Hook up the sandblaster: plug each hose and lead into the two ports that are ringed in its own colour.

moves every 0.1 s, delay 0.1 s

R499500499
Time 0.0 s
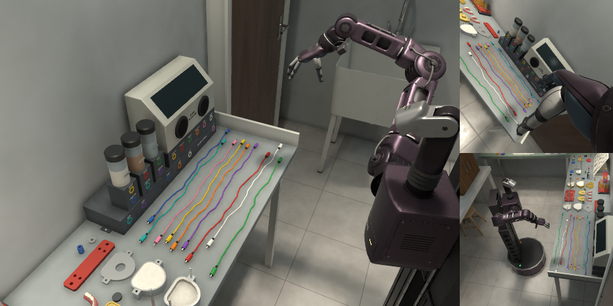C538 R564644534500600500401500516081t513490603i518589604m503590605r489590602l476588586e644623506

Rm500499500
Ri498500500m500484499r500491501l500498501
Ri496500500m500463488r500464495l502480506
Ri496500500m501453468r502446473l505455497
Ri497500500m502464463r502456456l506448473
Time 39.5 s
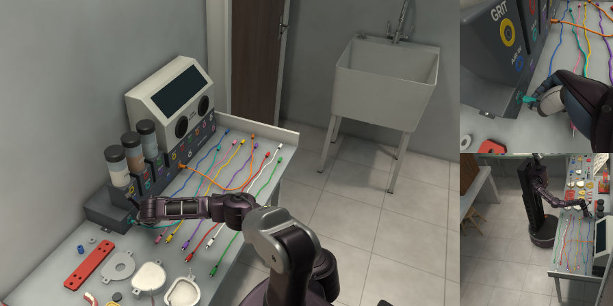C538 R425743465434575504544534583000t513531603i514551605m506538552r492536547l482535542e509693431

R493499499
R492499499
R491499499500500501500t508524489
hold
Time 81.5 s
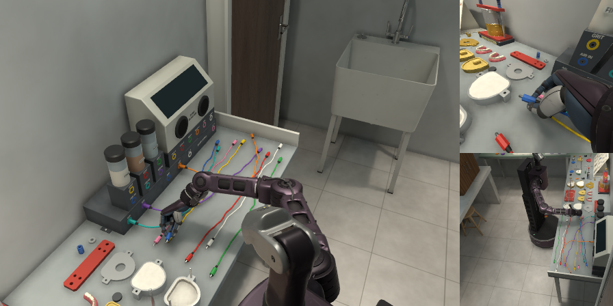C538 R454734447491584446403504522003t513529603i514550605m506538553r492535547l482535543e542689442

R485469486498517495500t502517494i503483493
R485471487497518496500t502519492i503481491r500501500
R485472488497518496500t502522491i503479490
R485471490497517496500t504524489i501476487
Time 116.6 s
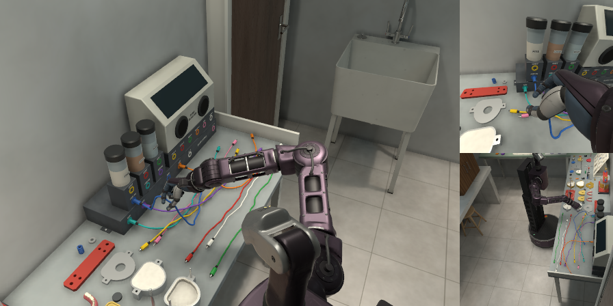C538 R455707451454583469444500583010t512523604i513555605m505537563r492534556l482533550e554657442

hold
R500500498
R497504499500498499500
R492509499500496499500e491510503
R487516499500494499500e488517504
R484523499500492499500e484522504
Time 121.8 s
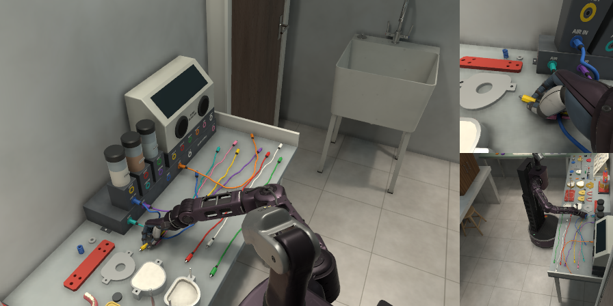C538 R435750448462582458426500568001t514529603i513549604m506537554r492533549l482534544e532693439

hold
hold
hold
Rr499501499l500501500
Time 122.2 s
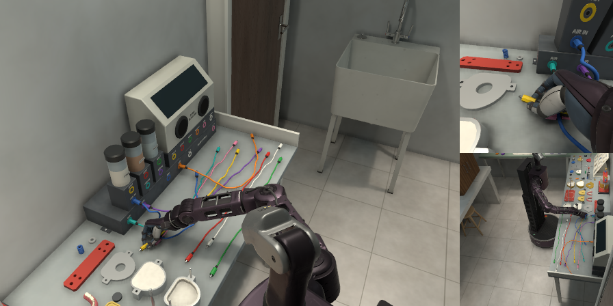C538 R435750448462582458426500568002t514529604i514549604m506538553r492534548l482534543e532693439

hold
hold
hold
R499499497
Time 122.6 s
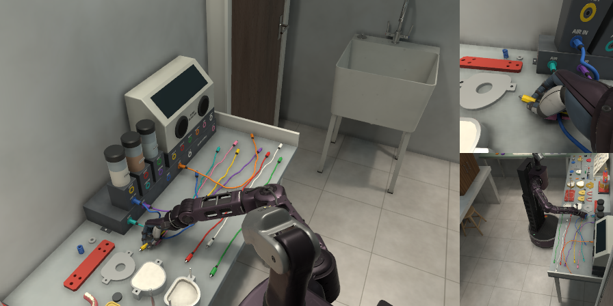C538 R435750448462582458426500568002t514529604i514549604m506538553r491535547l482535543e532693439

R498495495
R495488493
R494480491500501500500t501519492i503481492r500501499
R494474487500502500500t501511496i502489496
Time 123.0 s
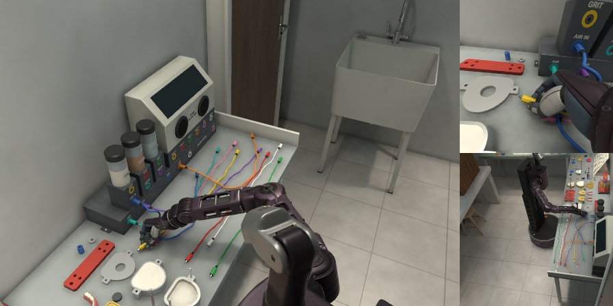C538 R434747447462582458427500568002t514529603i514549604m506538553r491535547l482535543e531692440

R494470486499503500500t500513496i501487495
R496468488498506499500t502516494i501483493
R499469491498509498500t502519493i503481492
R501473495497510497500t502517494i503484493e502485503
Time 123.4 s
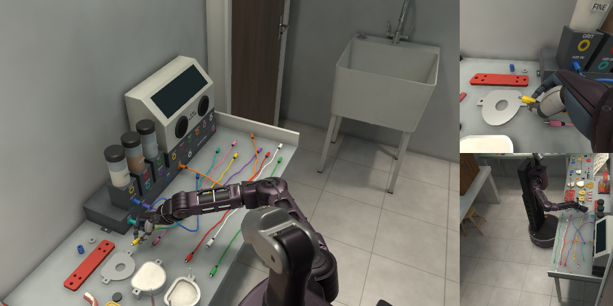C538 R432732442459582460433503574002t513529604i514549605m506538552r491536547l482535543e532686441

R503476498496510497500t502519493i503481492
R504479499495510497500t502517494i503483493
R504481501495511497500t502512496i501488495
R504481501495511497500
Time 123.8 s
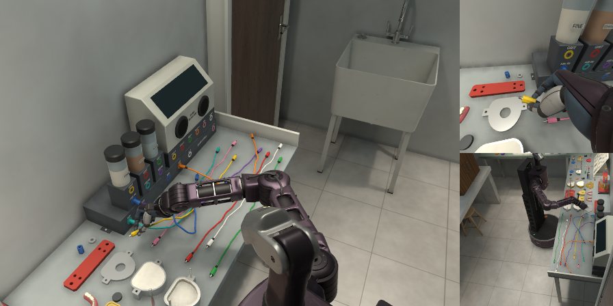C538 R433724442457581461444510582002t512529604i513550605m506538552r491536547l482535543e533682442

R504481501495510496500
R504483501496509497500t501512496
R503486500496508498500
R502489500497506498500
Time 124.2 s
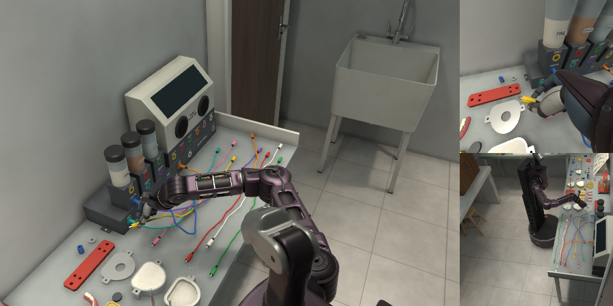C538 R434717443455580462458518589002t512529604i514550605m506538552r491536547l482535543e533678442

R502492500498504499500
R501496499
R500498499500501500500
R500499498
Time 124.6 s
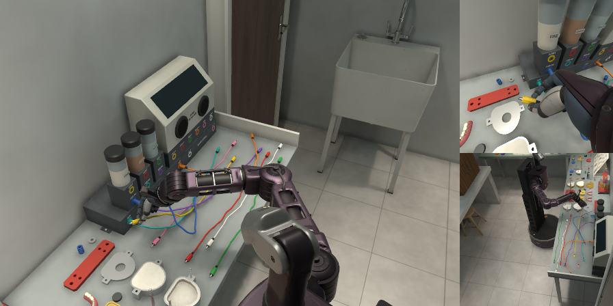C538 R435714443453580462463521590002t511529604i514550605m506538552r491536547l482535543e532677442

hold
Rt503512496
R501498500500501499500
R502496502499503499500
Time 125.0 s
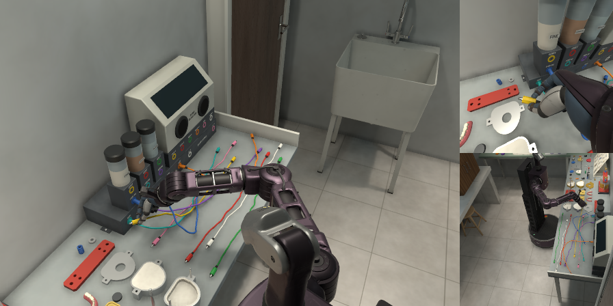C538 R435714443454580462463521590002t511529604i514550605m506538552r491536547l482535543e532677442

R502494505497506499500
R503492507496509499500
R504491509495511498500
R506489511493513498500
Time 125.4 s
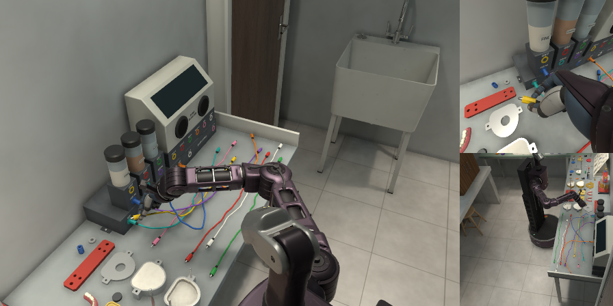C538 R436712446451579463473526593002t512529604i514550605m506538552r491536547l482535543e532676442

R506489514492514498500
R506490516493515499500
R506491518493516499500e500493500
R505494520492516499500e499493500
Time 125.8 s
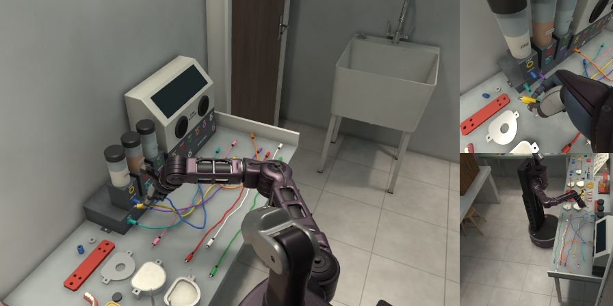C538 R438708453445576466494537593002t512529604i514550605m506538552r491536547l482535543e532674442

R504499522493516500500
R503504525493516500500
R500507524494516500500t504512496i501488496
R496511520494516500500
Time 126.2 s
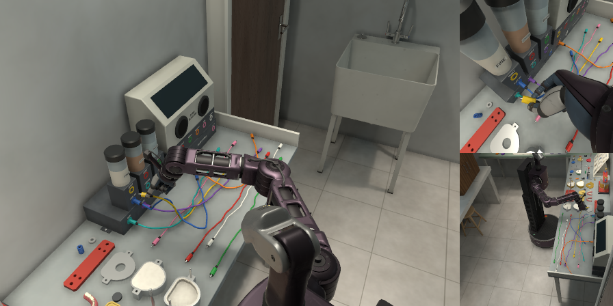C538 R440708464437572471515548587002t512529604i514550605m506538552r491536547l482535543e531672442

R492513514494515501500
R490514508495513502500
R489512505496510502500
R488510504497507501500t500512496
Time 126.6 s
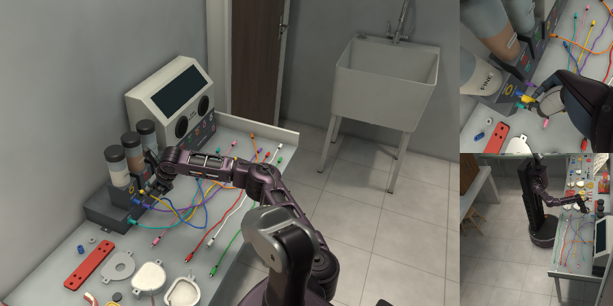C538 R436714470431569478531556577003t514529604i513550605m506538552r491536547l482535543e524675441

R489505503499504501500
R492502502
hold
hold
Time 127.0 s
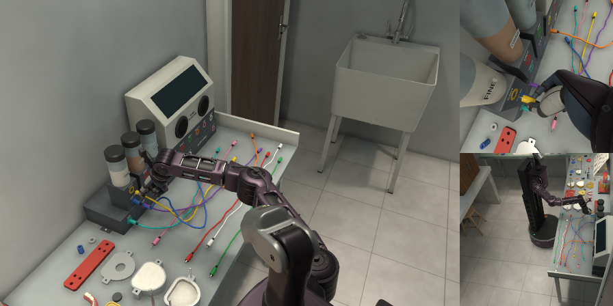C538 R432716472429568481535558574002t513529604i513550605m506538552r491536547l482535543e519676439

hold
R500499499
hold
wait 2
R497499500499500498500
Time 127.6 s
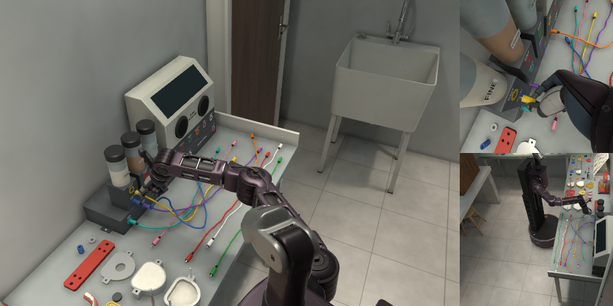C538 R432716473429568481535557574002t513529604i513550605m506538552r491536547l482535543e518676438

R494499501498500497500
R494498501
R495498501t500512496i502487495
R496498501
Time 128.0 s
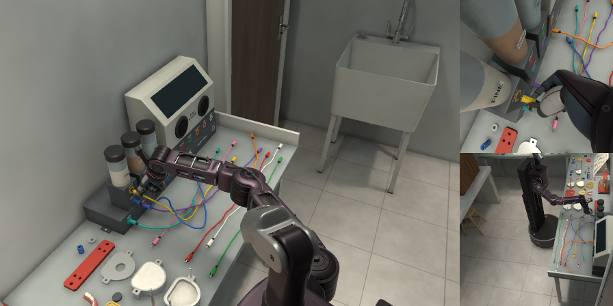C538 R430716473431569479536558573002t513529604i513550605m506538552r491536547l482535543e514676437

R497498500t500513496i502485495
R497498499t502516494i503483493
Rt503519493i504480491
Rt504521491i505477489
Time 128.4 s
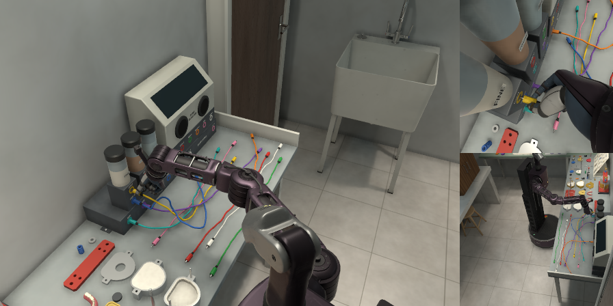C538 R429716474431569479536558573002t511530604i513550605m506538552r491536547l482535543e512676436

Rt504523490i505475487
R497499498t505526488i506473485
R496498498
R494497498
R493497498
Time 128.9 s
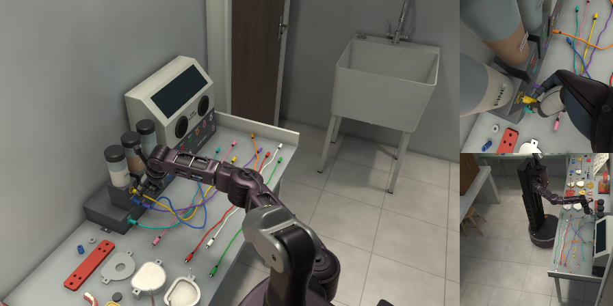C538 R429715474431570479537558573001t511530604i513550605m506538552r491536547l482535543e511675435

R492498498
R492499498
R491499498
hold
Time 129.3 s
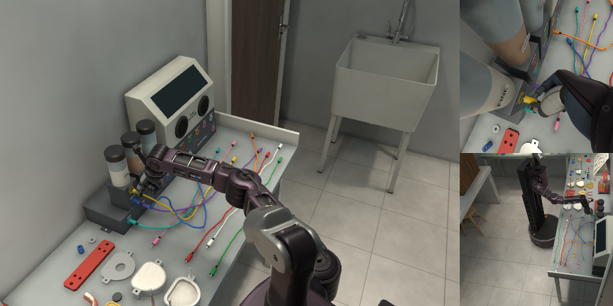C538 R429715474431570480537558573000t509531603i513551605m506538552r491536547l482535543e510675435

hold
Rt508523489
hold
R492498497
R491498497
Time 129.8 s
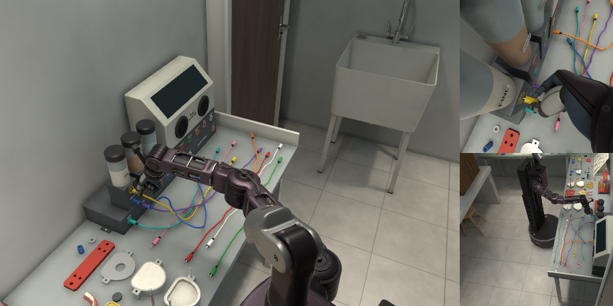C538 R428715474431570480537558573000t508532603i513551605m506538552r491536547l482535543e509675434

R490497497
R489498497
Rt509522489
R490499497t507523489i506472486
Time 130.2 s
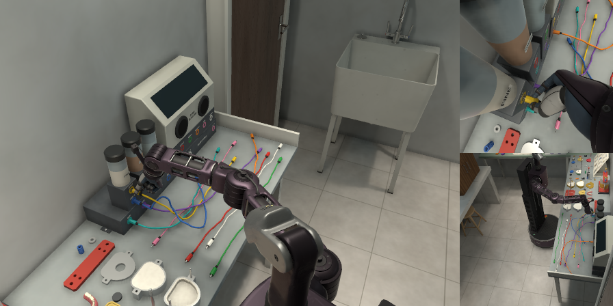C538 R428715474431570480537558573000t509532603i513551605m506538552r491536547l482535543e508675434

R490499497
hold
hold
R495499497t506518492i504477490
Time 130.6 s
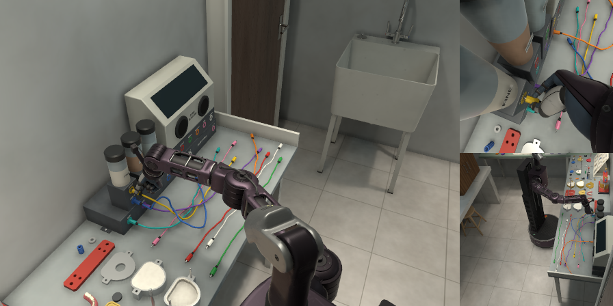C538 R427715474431570480537558573000t507533602i513552605m506538552r491536547l482535543e508675434

R498499498t502506498i501492498
R498499498t500499500i500501500
Rt500497500i499503500
Rt500496500i500503499
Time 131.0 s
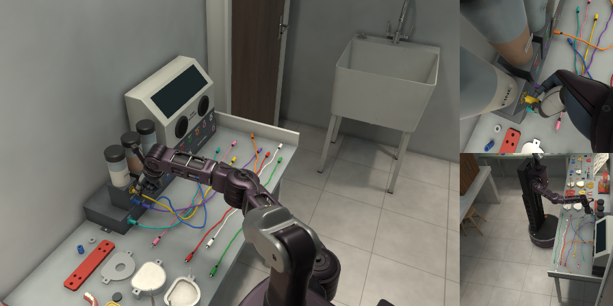C538 R427715474431570480537558573001t507532603i513554606m506538552r491536547l482535543e509675435

R500499498
R505500497
R509501496
R511502496500499500500
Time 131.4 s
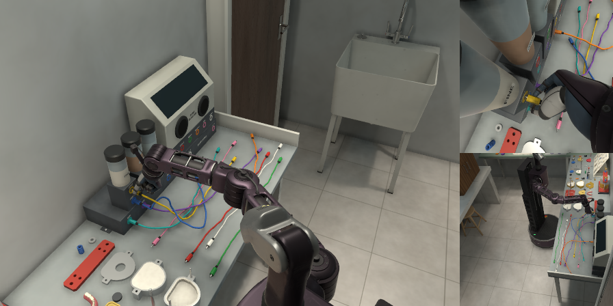C538 R427715474431569479536558573006t507528602i513557605m506538552r491536547l482535543e510675435

R510501496t502497501i500499500m500499504r500500501l500500502
R506500497t504496502m500499505r500498505l500498504
Rt504496502m500500505r500499504l500499503
Rt503497501m500498504r500499506l501498504
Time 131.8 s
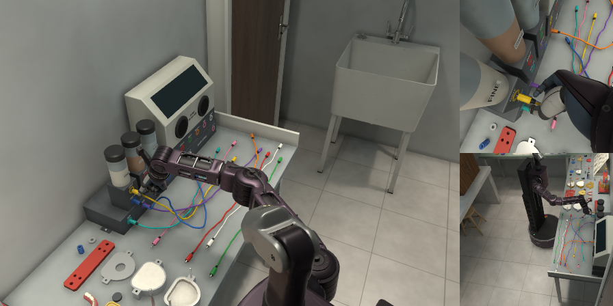C538 R431716473431569479535558573008t509526603i513556605m506537555r491535548l481535545e516676437

Rm500498504l500500502
Rt501505500i500497500m500500505r500499504l501499503
R501500498t501505500
R501501497t501505500i500497500
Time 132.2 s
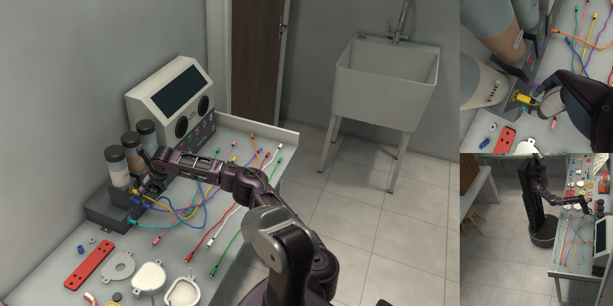C538 R431716473431569479535558573009t512524604i513556605m506535561r492534554l482533548e516676437

Rt500504500i500497500l500500501
Rt500504500i500497500
Rt500504500i500497500
Rt500505500i500496500
